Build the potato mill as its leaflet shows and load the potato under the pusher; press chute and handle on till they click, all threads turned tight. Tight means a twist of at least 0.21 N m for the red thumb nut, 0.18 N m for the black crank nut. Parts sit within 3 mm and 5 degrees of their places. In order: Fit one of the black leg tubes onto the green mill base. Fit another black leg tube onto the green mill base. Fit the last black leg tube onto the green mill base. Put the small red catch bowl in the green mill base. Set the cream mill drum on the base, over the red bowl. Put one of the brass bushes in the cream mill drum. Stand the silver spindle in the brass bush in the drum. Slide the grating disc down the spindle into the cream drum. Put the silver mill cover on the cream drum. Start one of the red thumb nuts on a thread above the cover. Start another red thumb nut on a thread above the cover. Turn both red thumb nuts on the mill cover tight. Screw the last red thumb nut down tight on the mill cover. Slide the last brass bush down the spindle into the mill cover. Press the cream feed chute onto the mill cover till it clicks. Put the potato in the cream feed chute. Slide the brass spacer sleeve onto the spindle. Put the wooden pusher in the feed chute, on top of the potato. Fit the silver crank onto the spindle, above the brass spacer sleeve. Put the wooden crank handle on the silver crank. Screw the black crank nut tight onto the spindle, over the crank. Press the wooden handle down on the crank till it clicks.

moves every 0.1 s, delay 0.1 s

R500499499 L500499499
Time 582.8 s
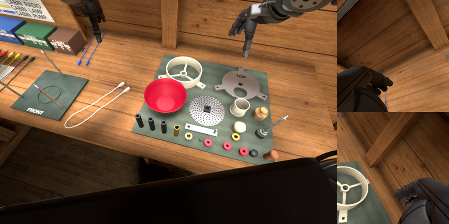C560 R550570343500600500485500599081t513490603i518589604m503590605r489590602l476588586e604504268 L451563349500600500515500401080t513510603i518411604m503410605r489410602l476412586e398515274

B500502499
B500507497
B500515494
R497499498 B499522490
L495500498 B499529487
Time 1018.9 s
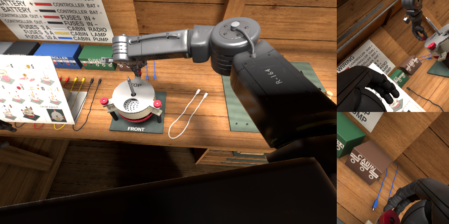C560 R466618363500600500515500599020t506522604i521553605m506557605r491534552l482534547e533556316 L380606285516591539467542416032t513483605i520438605m505439605r492466556l482467550e384554182

R503498499501509500500t515526490m498485494r500500498l500500498
hold
Rt512525490r500501498l500501498
hold
Rt507517495i497493498m500489496r500500499
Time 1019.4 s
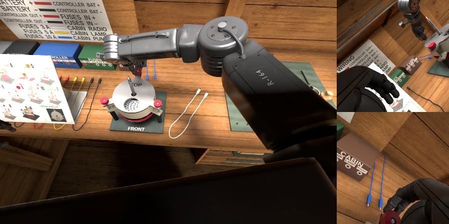C560 R466617363500600500532500595020t510523604i521553605m506558605r492534548l482535543e529554315 L380606285516591539467542416032t513483605i520438605m505439605r492466556l482467550e385553181

Rt501504499i499498499m500497499r500499501l500499501
Rt499499500i500501500m500501500l500499501
Rt499499500i500501500m499501500
Rt499499500i500501500m500502500
Rt499498500i500502500m500502500
Rt500495500i500506500m500504500r500500501l500500501
Rt502495500i499507500m500502500r500500503
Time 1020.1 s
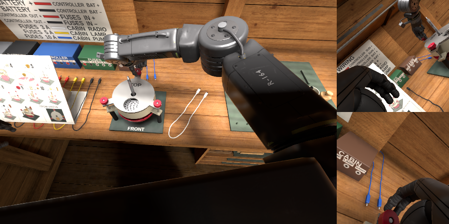C560 R466617363500600500533500594026t509520604i522556605m505560606r492533549l481534544e529554315 L380606285516591539467542416032t513483605i520438605m505439605r492466556l482467550e384554181

Rt503498500i498505500l501499504
Ri498501500m500499500
Rr500500502l500500503
Rl500500501
Rr500500502l500500502
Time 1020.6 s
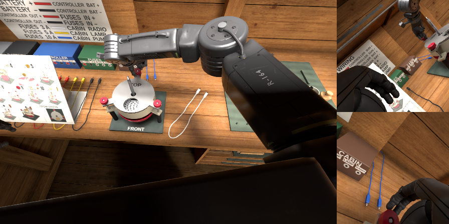C560 R466617363500600500533500594032t512517604i520562605m505562606r492533553l482533548e528554315 L380606285516591539467542416032t513483605i520438605m505439605r492466556l482467550e384554181

Rt501500500
hold
Rr500501501
Ri500499500m500498500
Rt500504500i500498500m500497499
Rt500500501i500499500m500499500
R501500499500489500500t500505499i500497499m500497499e507504503
R501500499500475500500t499500500i501500500m500501500
R502500499500462500500t500500499i500501500
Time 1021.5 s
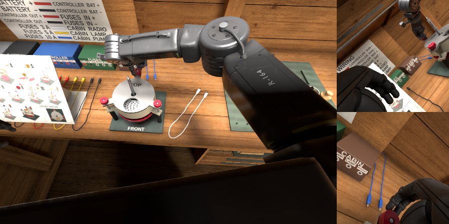C560 R466617363500600500522500597026t513520604i520559605m505559605r492534555l482533550e531555316 L380606285516591539467542416032t513483605i520438605m505439605r492466556l482467550e384554181

R502499499500457500500t500498500
R502498499500465500500
R501498499500479500500
hold
R501499499500497501500m500499500
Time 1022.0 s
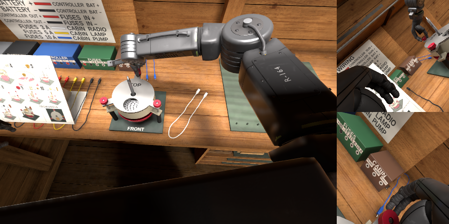C560 R466617363501600500480500598030t513518604i520561605m505560605r492534555l482533550e541554318 L379606285516591539467542416032t513483605i520438605m505439605r492466556l482467550e384554181

Rt500504500i500496500m500496500
hold
Ri500496500m500495500
Rt500499500i500496500m500501500
Rt500502500i500499500m500499500
Rt501513497i499495499m500494498r500500499l501500499
Rt502521494i499492497m500490496r500500497l501500498
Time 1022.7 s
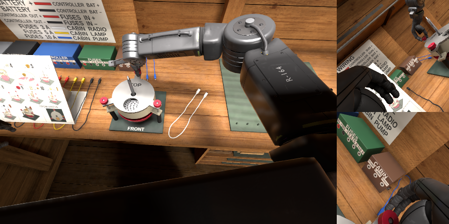C560 R466617363500600500480500598026t513519604i520557605m505558605r492534555l482533550e542555318 L380606285516591539467542416032t513483605i520438605m505439605r492466556l482467550e384554181

Rt501519495m500491497
R501499499500511500500i499491498m500491497l501500498
R500499499500525500500t502519495i499491498r500500498l500500498
R500499499500538500500t502519494r500500498e467501493
R501499499500543500500t504522493i499490497m499489496r500500498l500500498e457499492
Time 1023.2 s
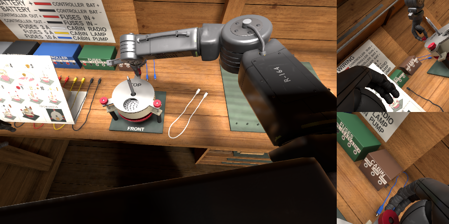C560 R466617363500600500496500600022t510521604i520555605m506557605r492534552l483533547e537555317 L379606285516591539467542416032t513483605i520438605m505439605r492466556l482467550e384553181

R501499499500536500500t508524492i498490497m499488495r500500498
Rt510526490i498489496m499486494r500500498l500501498
Rt510525491m499485494r500500498
Rt510524491r500501498l500501498
hold
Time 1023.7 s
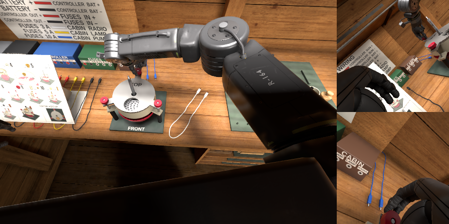C560 R466617363500600500532500595020t509523604i521553605m507558605r492534549l482534544e529555315 L380605285516591539467542416032t513483605i520438605m505439605r492466556l482467550e385553181

hold
Rt507517495i498494498m498489496
Rt502504499i499499499m499497499
Rt500499500i500501500m500501500l500500501
Rt500498500i500501500m501501500
Rt500498500i500501500m501502500
Rt500498500i500502500m500502500
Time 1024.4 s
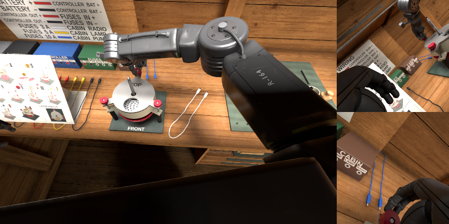C560 R466617363500600500533500595024t509521604i521555605m507560606r492535548l482534544e529555315 L380605285516591539467542416032t513483605i520438605m505439605r492466556l482467550e384553181

Rt501496500i499505500m499504500r500500502l500500501
Rt502497500i499506500m499501499r500498503
Rt503498500r500499505l501498503
Ri499502501m499499500r500500503l501498503
Rr500500502
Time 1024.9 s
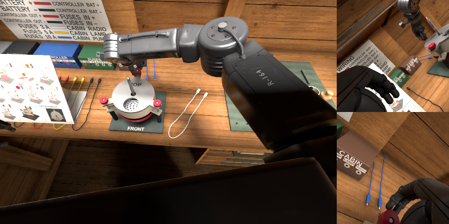C560 R466617363500600500533500595032t511517604i521562605m506562605r492533551l482534545e528555315 L380605285516591539467542416032t513483605i520438605m505439605r492466556l482467550e384553181

Rr500500502
Ri500499500l500500501
Rl500500501
Rr500500501l500500501
Rr500500501l500500501
Ri500499500m500499500l500501501
Rt501503500i500497499m500498499
Rt501499501i500499500m500499500
R502500499500490500500t501503500i500497500m500498500
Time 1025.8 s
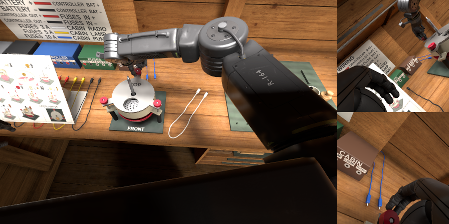C560 R466617363500600500533500595029t513518604i520560605m505560605r492533555l482533550e528555315 L380605285516591539467542416032t513483605i520438605m505439605r492466556l482467550e384553181

R502500499500475500500t500500501i500501500m500501500e522503506
R502499499500462500500t500501500m500501500
R502499499500457500500m500501500
R502499499501465500500
R502499499501479501500
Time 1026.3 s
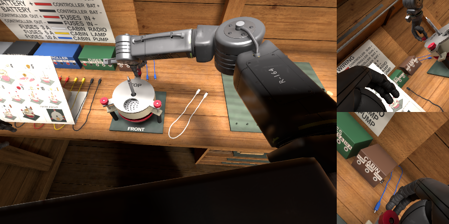C560 R466618363501600500492500600030t513518605i520560605m505561605r492533555l482533550e537556317 L380606285516591539467542416032t513483605i520438605m505439605r492466556l482467550e384554181

hold
Rt500501500m500499500
Rt500505500i500496500m500495500
hold
Rt500501500i500496500m500495500
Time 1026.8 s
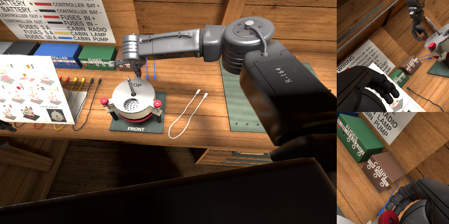C560 R466618363500600500480500598025t513520605i520558605m505558605r492533555l482533550e542556318 L380606285516591539467542416032t513483605i520438605m505439605r492466556l482467550e384554182

Rt500499500i500495500m500501500
Rt500508499i499497500m500497499
Rt501519495i499494498m500492497r500501498l500500499
Rt502525492i499491497m499489496r500500497l500500498
Rt502520494i499492498m500491497
R501499499500510500500t502520494i499491498m500490497r500500498l501500498
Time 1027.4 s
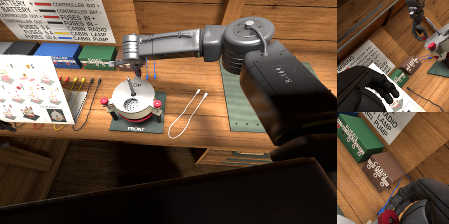C560 R466618363500600500480500598022t512522605i520556605m505557605r492534553l482533548e542556318 L380606285516591539467542416032t513483605i520438605m505439605r492466556l482467550e384554182

R500499500500525500500r500500498l501501498e478499496
R500500499500538500500r500500498e463499494
R501499499500544499500t505522493i498490497m499489496r499500498l500500498e456498491
R501499499500536499500t508525492i498490497m499487495r499500498l500500498
Rt511527490i497489496m499485494r500500498
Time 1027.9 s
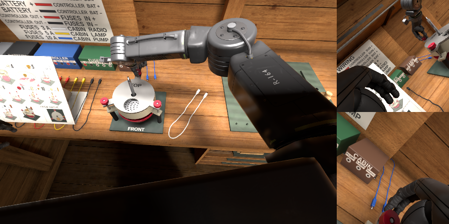C560 R466618363500600500525500597021t506522604i521554605m506558606r492534550l482534545e531556316 L380607285516591539467542416032t513483605i520438605m505439605r492466556l482467550e384554182

Rt513527489r500501498l500500498
Rm498484493l500501499
Rt512527490l500501499
hold
R504499499500501500500t507518495i499493498m499489496
Rt501504499i500499500m500497499
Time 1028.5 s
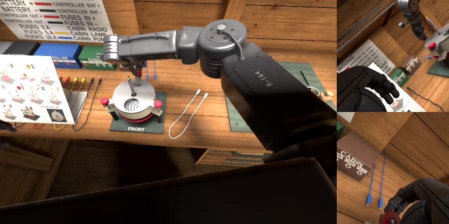C560 R466618363500600500532500595020t509523604i520553605m505558606r492534548l482535543e529556315 L380606285516591539467542416032t513483605i520438605m505439605r492466556l482467550e385554181

Rt499499500i500501500m501501500
Rt500499500i500502500m501501500
Rt500499500i499502500m500502500
Rt500499500i499502500m500503500
Rt500496500i499504500m500504500r500500502l500499502
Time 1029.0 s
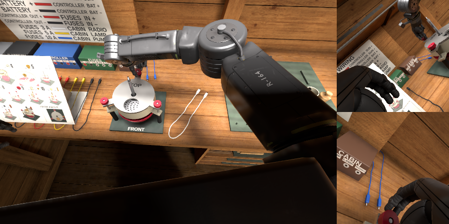C560 R466618363500600500533500594026t510520605i521557605m506560606r492534548l482535543e528556315 L380606285516591539467542416032t513483605i520438605m505439605r492466556l482467550e384554181

Rt502496500i499505500m500502500r500498503l500499503
Rr500499505
Rt502499500i500502500m499499499r500500503l501498503
Rt502501500r500500502
Rt501501500r500500502l501499502
hold
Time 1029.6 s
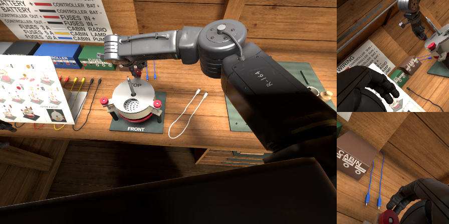C560 R466618363500600500533500594033t512517605i520562605m505561605r492533553l482532548e528556315 L380606285516591539467542416032t513483605i520438605m505439605r492466556l482467550e384554182

R501499499l500500501
Rr500500501l500500501
Rr500500501
hold
R501494499l500501501e497494500
R501488499e497485500
R501483499e499484500
R501482499e500484499
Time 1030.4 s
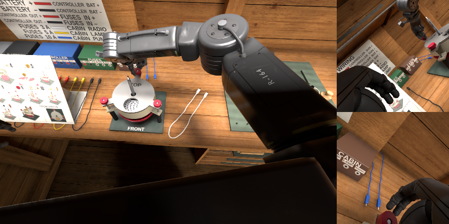C560 R466615363500600500533500594032t512517605i520562605m505561605r492533555l482533550e528553315 L380606285516591539467542416032t513483605i520438605m505439605r492466556l482467550e384554181

R502486499e498490500
Re499492499
hold
R501498499
hold
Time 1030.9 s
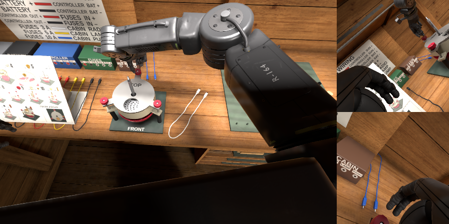C560 R466612363500600500533500594032t512517605i520562605m505561605r492533555l482533550e528549315 L380606285516591539467542416032t513483605i520438605m505439605r492466556l482467550e384554182

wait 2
Rt500496501i499505501m500495497
Rt500487501i497515501m499485487
Rt501478500i496522500m500477471
Rt501477498i495521498m500481466
Ri495513497m501491472
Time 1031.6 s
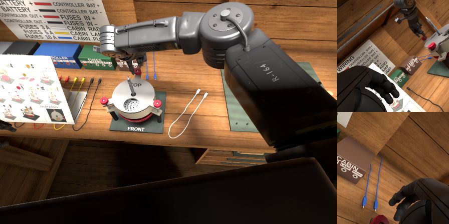C560 R466611363500600500533500594048t513501606i517581606m504541584r492533555l482533550e528549315 L380606285516591539467542416032t513483605i520438605m505439605r492466556l482467550e384554181

Ri497505498m501498489
Rm500499495
Rm500500497
R504498498t500503501i500497501
R512494497t500509501i500491501
